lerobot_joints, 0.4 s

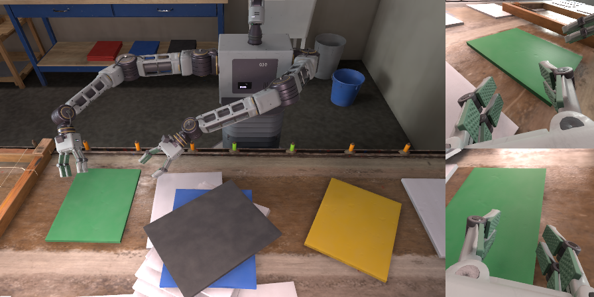R joints 94 88 -96 67 -53 53 -27, 612 -737 77, 72 22 -66, 0 -95 -32, 68. L joints 100 -20 -112 64 41 -25 -76, 589 -435 79, 55 -72 -42, -62 -69 37, 69. Torso joints 150. Camera 1432 -109 1000, -72 -3 -69, -3 100 -1
{"right_j1.pos": 93.9, "right_j2.pos": 88.3, "right_j3.pos": -95.6, "right_j4.pos": 66.8, "right_j5.pos": -52.8, "right_j6.pos": 52.5, "right_j7.pos": -27.0, "right_grip.pos": 61, "left_j1.pos": 100.5, "left_j2.pos": -20.3, "left_j3.pos": -111.7, "left_j4.pos": 64.0, "left_j5.pos": 41.2, "left_j6.pos": -25.3, "left_j7.pos": -76.4, "left_grip.pos": 62, "t1.pos": 150.4}

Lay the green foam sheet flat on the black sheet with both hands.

{"right_j1.pos": 93.7, "right_j2.pos": 89.2, "right_j3.pos": -96.1, "right_j4.pos": 67.5, "right_j5.pos": -57.0, "right_j6.pos": 51.9, "right_j7.pos": -26.3, "right_grip.pos": 64, "left_j1.pos": 96.3, "left_j2.pos": -21.5, "left_j3.pos": -111.6, "left_j4.pos": 59.7, "left_j5.pos": 37.4, "left_j6.pos": -20.2, "left_j7.pos": -79.4, "left_grip.pos": 62, "t1.pos": 149.7}
